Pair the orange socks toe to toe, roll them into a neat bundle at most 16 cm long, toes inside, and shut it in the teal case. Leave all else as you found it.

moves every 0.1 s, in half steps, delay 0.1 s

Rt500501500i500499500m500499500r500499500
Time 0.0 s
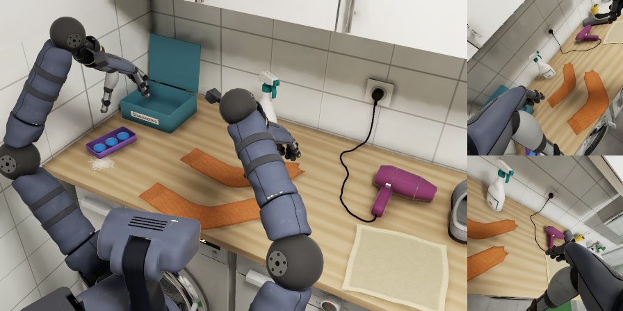C537 R526674473500600500575500566096t515488623i521606624m504606625r487607622l472604602e532661387 L441658512500600500425500434096t515512623i521394624m504394625r487393622l472396602e384674473

R507506490t500509501i500491501m500491500r500491500l500493504
R517514475t500511501i500487501m500488500r500488500l500491505
R536524455t500515501i500486501m500488500r500488500l501491504
R551534436499502501500t500513500i500488500m500488500r500488500l501490504
R561544423t500512500i500489500m500488500r500488500l500492503
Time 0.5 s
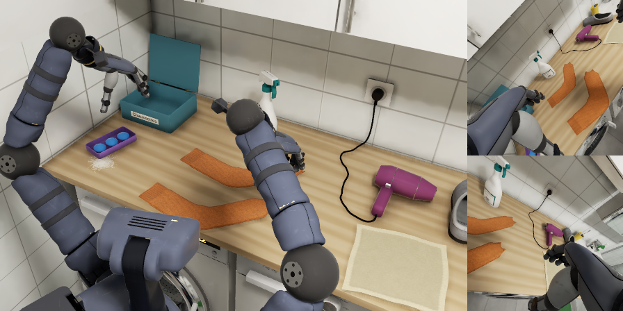C537 R532679464500600500576500565071t515504624i521589626m504592625r488592622l473593608e542661378 L440658512500600500425500434096t515512623i521394624m504394625r487393622l472396602e384674473

R565548415499502501500t500513500i500490500m500488500r500488500l500490502e570516409
R567550412499502501500t500505500i500495500m500489500r500489500l500489500e566524405
R566550411499502501500t500503500i500495500m500495500r500495500l500494500e559532407
R566550411499502501500t500503500i500496500m500496500r500497500l500497499e556540410
R569548411497504500500r500499500l500499500e550546410
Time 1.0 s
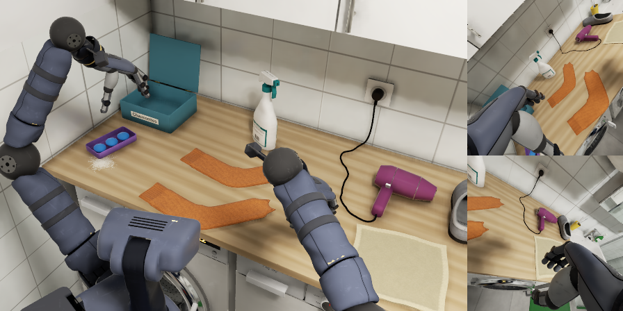C537 R549693441499600500577501564049t515514624i521578626m504578625r488578622l472581609e559669352 L441658512500600500425500434096t515512623i521394624m504394625r487393622l472396602e384674473

R569550411t500502500l500498500e546552412
R567550412497502500500t500509499i500494499m500497499l500499500e540558412
R563548417499502501500t500501500i500500499m500499500e532562418
R558544425499502501500i500501500m500501500e524562427
R547534440m500501500e515550443
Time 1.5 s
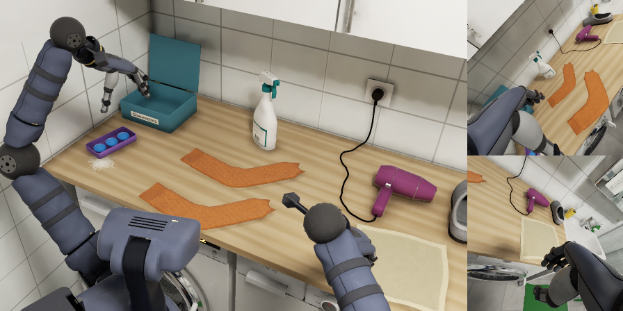C537 R566706418497600499578503562041t515519624i521575625m504576625r488577622l472579609e568684329 L441658512500600500425500434096t515512623i521394624m504394625r487393622l472396602e384674473

R532524456497502500500m500501500
R517512475
hold
hold
hold
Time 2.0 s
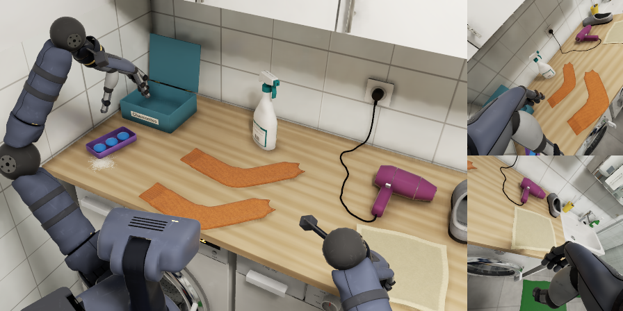C537 R571709411497600498579503561044t515518624i521576625m504576625r488577622l472579609e569690324 L441658512500600500425500434096t515512623i521394624m504394625r487393622l472396602e384674473

R500500500
R500498500 L501498499
R500488500e500490500 L500488500e500488500
R500472500e501474499 L500472500e500472500
R500458500e500460500 L499458499e501458499
R500448500e499454501 L499448499e507452498
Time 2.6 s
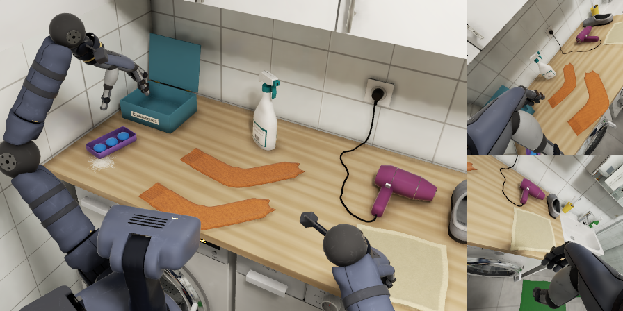C537 R571705412497600498579503561044t515518624i521576625m504576625r488577622l472579609e569685324 L441653512500600500425500434096t515512623i521394624m504394625r487393622l472396602e385669472

R500452500e499456501 L500452500e506454500
R500458500e500460500 L501458501e501458499
R500460500e501462499 L500460500e500460500
R499466499e501462499 L499466499e493464502
R499482499e501474496 L499482499e489478503
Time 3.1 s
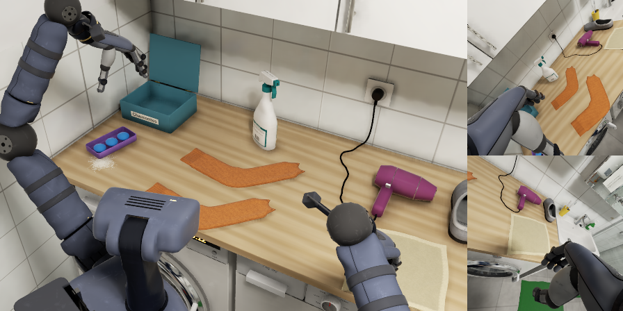C537 R571693412497600498579503562044t515518624i521576625m504576625r488577622l472579609e569673324 L441641512500600500425500434096t515512623i521394624m504394625r487393622l472396602e385657472

L500496500
hold
hold
hold
L488516508494496495500t500498501i500502501m500502500r500503500l500502501
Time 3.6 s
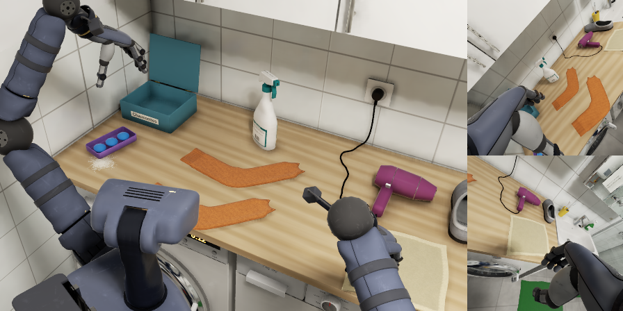C537 R571692412497600498579504561044t515518624i521576625m504576625r488577622l472579609e569672324 L441640512500600500425500434096t515512623i521394624m504394625r487393622l472396602e384657473

L477536519488490489500t500490501i500510501m500511500r500511500l500508504
L463558531481486482500t500489501i500511501m500512500r500512500l500508504
L456570539476482478500t500487500i500512500m500512500r500512500
L456574539476482478500t500488500i500511500m500512500r500512500l501505503e452582532
L462572536476482478500t500487500i500512500m500512500r500512500l501512503e457578520
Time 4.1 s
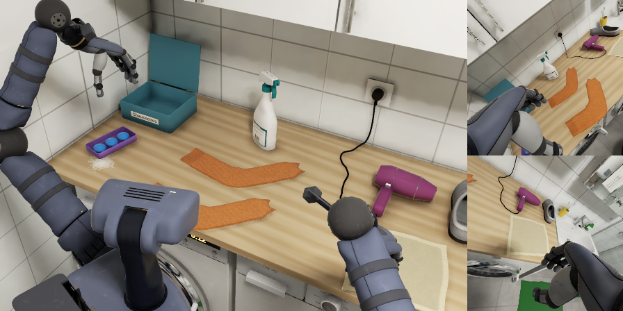C537 R571692412497600498579504561044t515518624i521576625m504576625r488577622l472579609e569672324 L433653518514598486433499426076t515498624i521408625m504407625r488407622l472404606e374673480

L473572532476482478500t500486500i500512500m500512500r500512500l501510503e464576516
L483574530475484480500t500498500i500499500m500500499r500505500l500508501e469576513
L497584533474490481500t500489499i500504499m500502499r500505500l499504499e478584524
L513594533471494481500t500499500i500504500m500504500r500503500l499496498e484582523
L534598531469496480500t500497500i500505500m500504501r500503500l499502498e488572516
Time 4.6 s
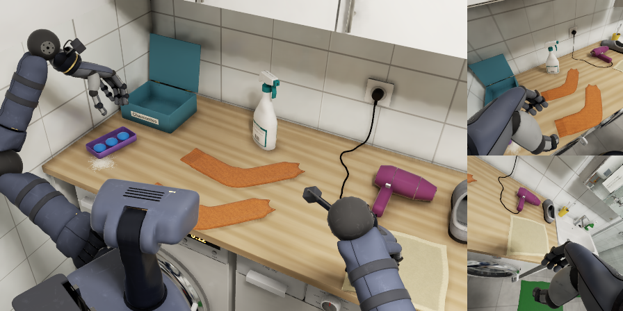C537 R571692411497600498579503561044t515518624i521576625m504576625r488577622l472579609e569672324 L430674526535588467442492419051t515484624i521419625m504417625r488421622l473419611e366695486

L549594523470498483500i500503500m500504500r500502500l500500499
L568586511474504487500t500491499i500505500l500504500e499544513
L584576504478508491500t501478496i500511499m500505499e509530522
L592562498483510492500t500497500i500502500m500501500e518520530
L589550495486508495500t500508501i500497500
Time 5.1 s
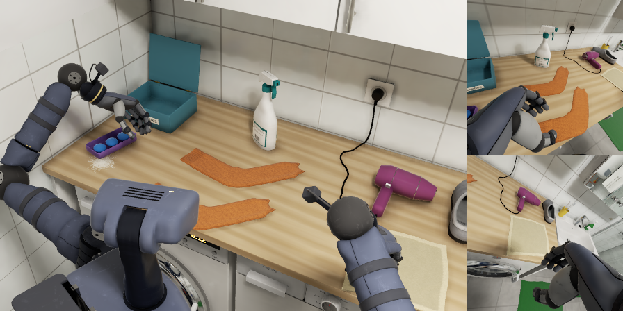C537 R571692411497600498579503561044t515518624i521576625m504576625r488577622l472579609e569672324 L447696529544572446438480424029t516470622i521429625m504424625r488423622l473421609e368706491

L569536493490506496500m500499501
L546522494494504497500
L522508496
L507502498i500499500
R500500500 L500500500500500500500
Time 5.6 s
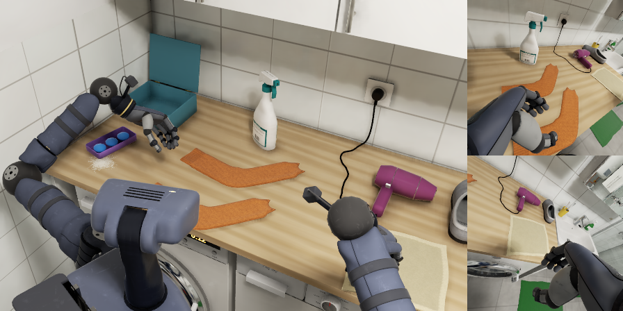C537 R571692411497600498579503561044t515518624i521576625m504576625r488577622l472579609e569672324 L461703527543567439434477428044t515482624i521424625m504423625r488423622l473421610e371707495

hold
L500500500
L504502498
L511504497499502499500
L521506492496504499500e513514518
L532508489496506499500e519522526
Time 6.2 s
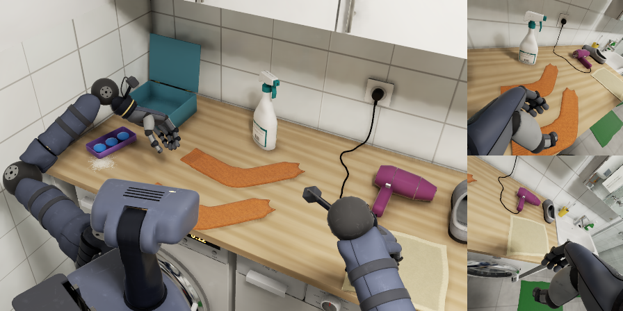C537 R571692411497600498579503561044t515518624i521576625m504576625r488577622l472579609e569672324 L462703527543566438434477429044t515483624i521424625m504423626r488423622l473421610e372708497

L546510485496508499500e528520531
L560510476494510500500e537516537
L571510467494514503500
L580506457499516504500e560514550
Re501500499 L587500447502516504500e566502550
